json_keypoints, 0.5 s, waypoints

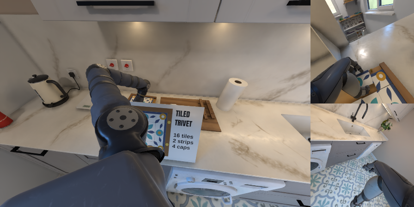R 425 -438 278, 0 0 -100, 100 0 0, 96, tips 15 -12 123, 21 106 124, 4 106 125, -13 107 122, -28 104 102. L 142 621 32, -27 21 -94, 60 80 1, 28, tips 15 -16 124, 15 -74 125, 6 -45 63, -10 -43 56, -22 -42 51. Base. Head 66 43. Camera 85 76 600, 30 67 -68, 91 -41 0
{"right": {"points": [425.5, -438.4, 397.7, 367.4, -438.4, 277.7, 483.4, -438.3, 277.6], "thumb": [14.9, -12.0, 123.1], "index": [21.1, 105.6, 124.2], "middle": [3.9, 106.3, 125.3], "ring": [-12.6, 106.7, 121.6], "little": [-28.2, 104.4, 102.2]}, "left": {"points": [173.6, 595.1, 144.9, 156.2, 639.9, 32.4, 127.4, 601.4, 31.8], "thumb": [15.1, -16.4, 124.2], "index": [14.7, -74.2, 125.1], "middle": [6.3, -44.8, 62.9], "ring": [-9.7, -42.6, 56.2], "little": [-21.9, -41.9, 50.7]}, "base": [0.0, 0.0, 0.000], "head": [1.150, 0.752]}

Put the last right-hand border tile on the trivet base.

{"right": {"points": [424.9, -438.5, 397.8, 366.9, -438.5, 277.8, 482.9, -438.4, 277.8]}, "left": {"points": [165.9, 581.0, 150.9, 161.7, 644.7, 45.5, 128.7, 600.5, 35.1], "thumb": [14.9, -11.7, 124.3], "index": [14.4, -80.6, 125.2], "middle": [6.3, -44.3, 66.9], "ring": [-9.6, -40.8, 58.3], "little": [-21.9, -40.8, 51.7]}}
